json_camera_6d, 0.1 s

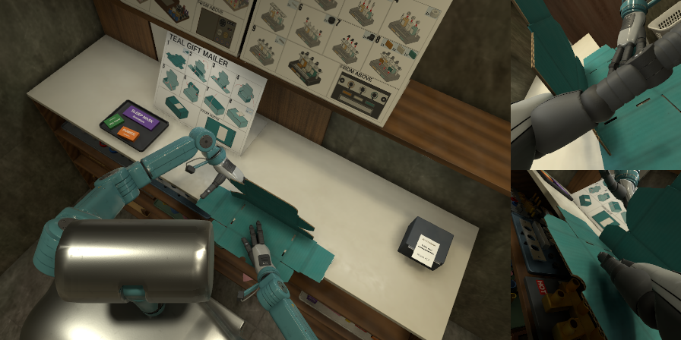R 4 283 1225, -11 26 96, -7 -96 25, 31, tips 56 104 75, 28 143 97, 5 156 98. L -77 71 1269, -4 60 80, -92 -33 20, 96, tips 122 0 32, 31 -148 92, 4 -154 102. Base. Camera 1945, 5 -53 -85
{"right": {"position": [0.004, 0.283, 1.225], "rotation": [-0.992, 0.039, -0.124, -0.069, -0.965, 0.254], "gripper": 0.031, "thumb": [0.056, 0.104, 0.075], "index": [0.028, 0.143, 0.097], "middle": [0.005, 0.156, 0.098]}, "left": {"position": [-0.077, 0.071, 1.269], "rotation": [-0.386, 0.726, -0.570, -0.922, -0.329, 0.204], "gripper": 0.096, "thumb": [0.122, 0.000, 0.032], "index": [0.031, -0.148, 0.092], "middle": [0.004, -0.154, 0.102]}, "base": [0.000, 0.000, 0.000]}

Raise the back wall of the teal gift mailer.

{"right": {"position": [0.005, 0.293, 1.234], "rotation": [-0.993, 0.027, -0.117, -0.065, -0.938, 0.340], "gripper": 0.015, "thumb": [0.056, 0.104, 0.075], "index": [0.025, 0.137, 0.104], "middle": [0.004, 0.136, 0.116]}, "left": {"position": [-0.072, 0.068, 1.262], "rotation": [-0.492, 0.744, -0.452, -0.867, -0.464, 0.179], "gripper": 0.096, "thumb": [0.122, 0.000, 0.032], "index": [0.035, -0.148, 0.091], "middle": [0.004, -0.154, 0.102]}, "base": [0.000, 0.000, 0.000]}
